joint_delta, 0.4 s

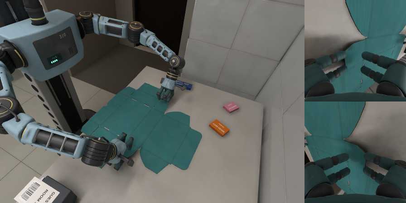R joints 83 32 -93 50 -57 71 -80, 614 -169 23, 1 55 -83, -1 -83 -55, 28, tips 19 -20 109, 19 25 111, -19 25 111, -19 -19 109. L joints 84 30 -97 48 -54 71 -81, 616 163 22, 0 -55 -84, 0 -84 55, 28, tips 19 20 109, 19 -25 111, -19 -25 111, -19 20 109. Torso joints 584. Base. Camera 865 -425 684, -33 61 -72, 86 50 4

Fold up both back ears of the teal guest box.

R510494520515521502519485t500500500i500485494m500485494r500500500 L522494493516548494511486t500500500i500514494m500517493r500500500 B500500500
